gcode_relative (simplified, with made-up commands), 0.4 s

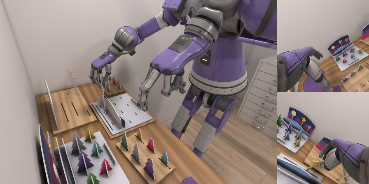R 467 -203 986, 11 -4 -99, 99 -2 11, 12, tips 14 34 125, 24 60 125, 6 61 125, -10 41 60. L 462 202 1136, 0 0 -100, -100 0 0, 96, tips 15 12 123, 23 -106 124, 6 -106 125, -10 -41 66. Base. Camera 688 436 1337, -47 -71 -52, -84 54 3

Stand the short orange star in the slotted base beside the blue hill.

T1 G91 G1 X19.2 Y-68.3 Z21.6 A0.7 B0.3 C0.5 S12.9
T1 M100 (thumb) 0.9 0.1 0.0
T1 M100 (index) -1.0 0.1 -0.1
T1 M100 (ring) 0.1 -0.4 3.6
